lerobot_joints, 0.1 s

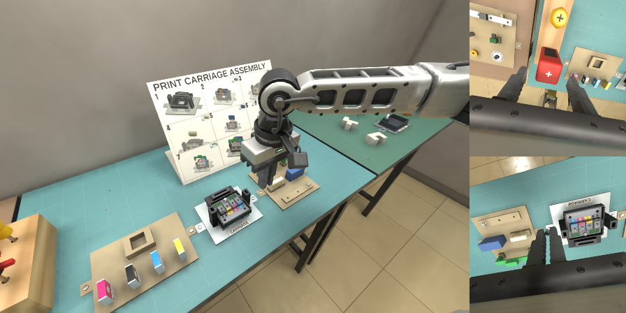R joints 97 50 -98 116 -87 86 -130, 392 -185 119, 0 -1 -100, -26 96 -1, 8. L joints 128 72 -107 116 -71 102 60, 355 315 249, 0 0 -100, 26 -97 0, 64. Torso joints 421. Base. Camera 121 -26 453, 73 -23 -65, -30 -95 0
{"right_j1.pos": 97.2, "right_j2.pos": 49.9, "right_j3.pos": -98.0, "right_j4.pos": 116.1, "right_j5.pos": -87.3, "right_j6.pos": 86.1, "right_j7.pos": -129.6, "right_grip.pos": 7, "left_j1.pos": 128.4, "left_j2.pos": 71.6, "left_j3.pos": -107.2, "left_j4.pos": 115.8, "left_j5.pos": -70.8, "left_j6.pos": 102.1, "left_j7.pos": 59.7, "left_grip.pos": 58, "t1.pos": 421.0, "forward.pos": 0.0, "left.pos": 0.0, "turn_left.pos": 0.0}

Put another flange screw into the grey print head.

{"right_j1.pos": 98.6, "right_j2.pos": 41.5, "right_j3.pos": -97.1, "right_j4.pos": 115.8, "right_j5.pos": -85.0, "right_j6.pos": 86.3, "right_j7.pos": -121.6, "right_grip.pos": 5, "left_j1.pos": 128.5, "left_j2.pos": 71.5, "left_j3.pos": -107.1, "left_j4.pos": 115.7, "left_j5.pos": -70.6, "left_j6.pos": 102.4, "left_j7.pos": 59.7, "left_grip.pos": 58, "t1.pos": 418.8, "forward.pos": 0.0, "left.pos": 0.0, "turn_left.pos": 0.0}
